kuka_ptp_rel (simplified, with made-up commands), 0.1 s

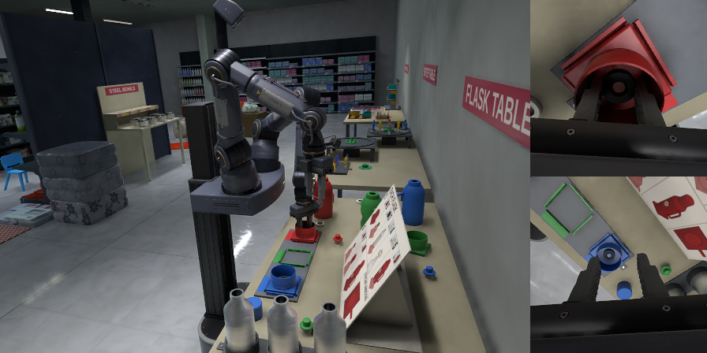R joints 36 13 21 105 -28 59 -57, 394 -368 307, 1 0 -100, 82 -57 0, 41. L joints -44 76 0 104 -47 20 50, 299 -90 35, 1 0 -100, -66 -75 -1, 35. Torso joints 584. Base. Camera 572 -1365 690, -30 90 -30, 95 30 -6

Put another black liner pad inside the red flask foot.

L: PTP_REL {A1 0.08, A2 -0.01, A3 0.07, A4 0.00, A5 0.01, A6 -0.03, A7 -0.07}
L: GRIP(49.7)
